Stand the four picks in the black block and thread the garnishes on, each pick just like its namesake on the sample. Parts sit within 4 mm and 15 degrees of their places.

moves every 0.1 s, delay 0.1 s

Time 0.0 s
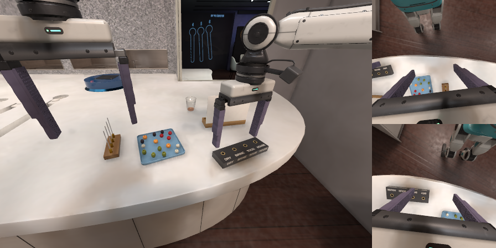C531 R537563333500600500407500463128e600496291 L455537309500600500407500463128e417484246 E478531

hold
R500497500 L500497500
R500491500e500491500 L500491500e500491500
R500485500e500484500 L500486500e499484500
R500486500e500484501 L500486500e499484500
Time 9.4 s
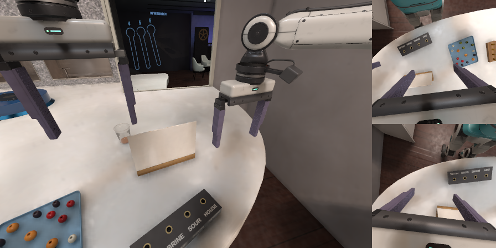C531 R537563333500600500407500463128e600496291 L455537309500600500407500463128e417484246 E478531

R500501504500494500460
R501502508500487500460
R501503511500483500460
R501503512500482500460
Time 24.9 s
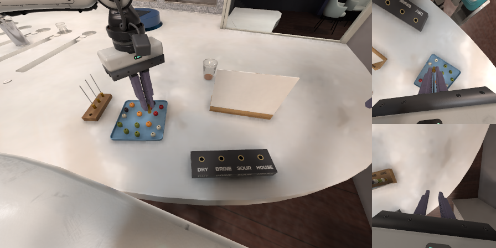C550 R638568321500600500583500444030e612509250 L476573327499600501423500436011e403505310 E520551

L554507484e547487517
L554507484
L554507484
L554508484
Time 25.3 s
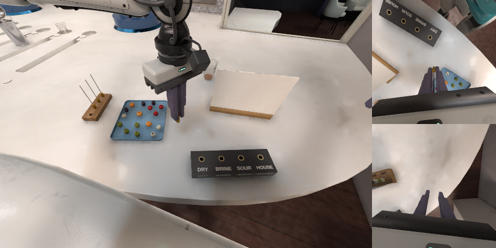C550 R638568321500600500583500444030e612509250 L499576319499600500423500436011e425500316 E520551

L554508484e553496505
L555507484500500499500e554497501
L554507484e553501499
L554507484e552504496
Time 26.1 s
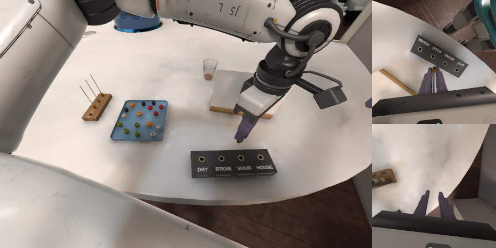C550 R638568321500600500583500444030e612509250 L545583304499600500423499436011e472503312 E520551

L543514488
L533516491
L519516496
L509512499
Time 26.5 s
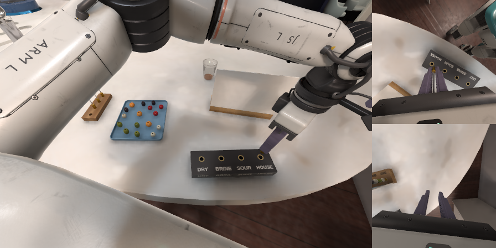C550 R638568321500600500583500444030e612509250 L559589300499600500423499436011e486509306 E520551

L503507501
L500502501
hold
hold
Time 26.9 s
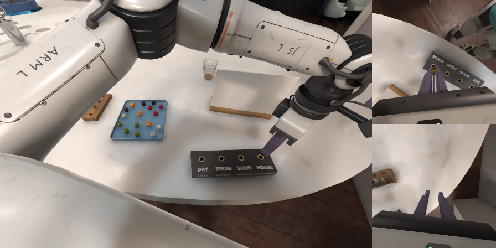C550 R638568321500600500583500444030e612509250 L560591300500600500423500436011e486510306 E520551

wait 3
L500501500
L501504500
L501506501
L500506501
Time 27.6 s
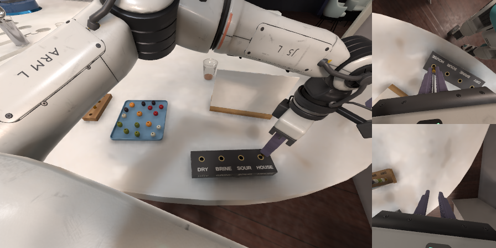C550 R638568321500600500583500444030e612509250 L560592300500600500423500436011e486511306 E520551

L500505501
L500505500
L500506500
L500506500
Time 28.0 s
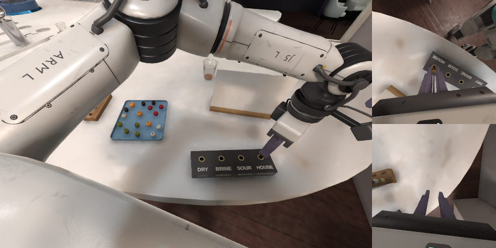C550 R638568321500600500583500444030e612509250 L560595300500600500423500436011e487512307 E520551

L500506500
L500505500
L500505500
L500506500
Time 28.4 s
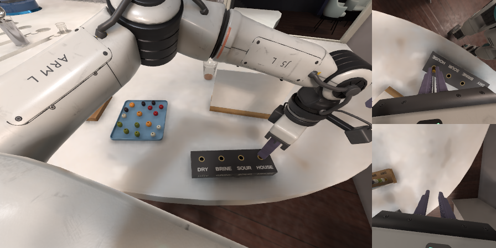C550 R638568321500600500583500444030e612509250 L560597300500600500423500436011e487514307 E520551

L500506500
L500506500
L500506500
L500505500
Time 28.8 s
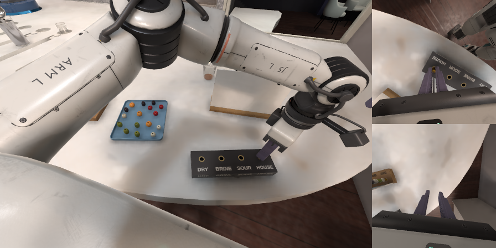C550 R638568321500600500583500444030e612509250 L560600300500600500423500436011e487515307 E520551

hold
hold
L500500500499500500521
hold
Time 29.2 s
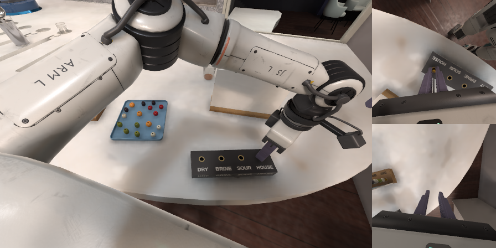C550 R638568321500600500583500444030e612509250 L560601300500600500423500436011e487516307 E520551

hold
hold
hold
hold
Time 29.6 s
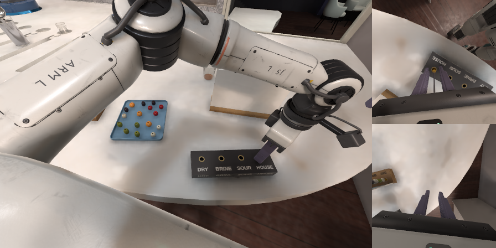C550 R638568321500600500583500444030e612509250 L560601300500600499423499436032e487516307 E520551

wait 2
L500493500
L500484500
L500471500
L500459500
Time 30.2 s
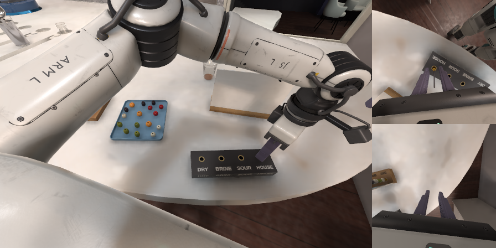C550 R638568321500600500583500444030e612509250 L560594300500600499423499436032e486512307 E520551

L500452500
L499451499500500500500e495475492
L495458501
L488468504
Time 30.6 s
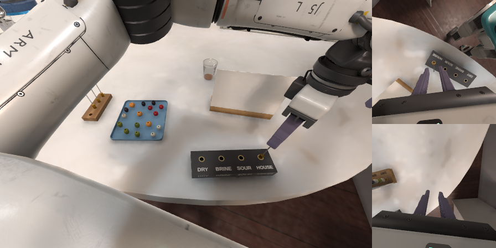C550 R637568321500600500583500444030e612509250 L559574300500600500423500436032e484503304 E520551

L473480510500500500500
L458488516
L450495519
L447499520
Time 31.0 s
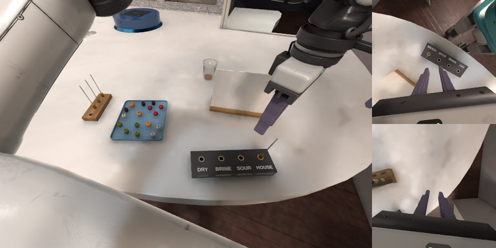C550 R638568321500600500583500444030e612509250 L543567306501600500423501436032e468498311 E520551

L447501520e448495513
L447501519
L446501519
L446501520
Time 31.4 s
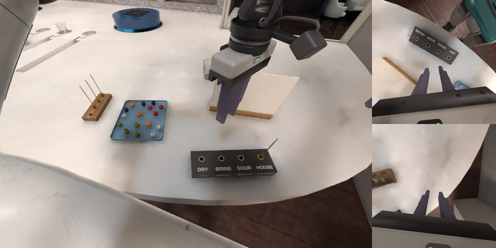C550 R638568321500600500583500444030e612509250 L520567315501600500423501436032e444497316 E520551

L446501520
L447501520500500501500e450506497
L447501520e452506493
L447501520
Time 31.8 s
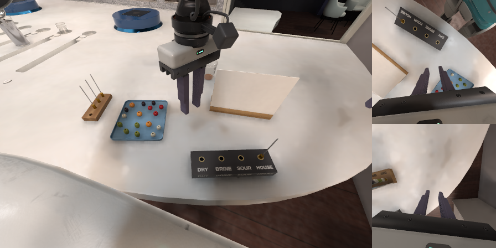C550 R638568321500600500583500444030e612509250 L497568324501600500423501436032e422500315 E520551

L447500520
L447500519
L447500520
L447501520e463513482
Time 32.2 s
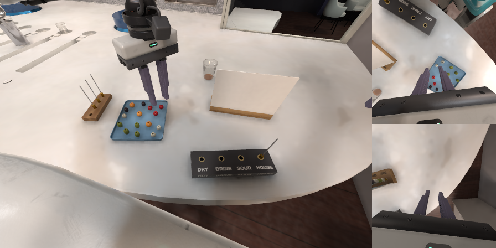C550 R638568321500600500583500444030e612509250 L474568333501600500423501436032e402507310 E520551

L447501520e466512480
L447500519
L447500520
L447500520
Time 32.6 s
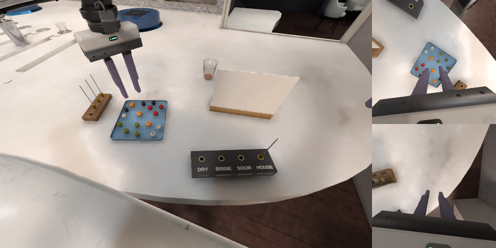C550 R638568321500600500583500444030e612509250 L451568342501600500423501436032e388514302 E520551

L448501520501500501500
L448500520
L447500520e487509487
L447500521e490506489
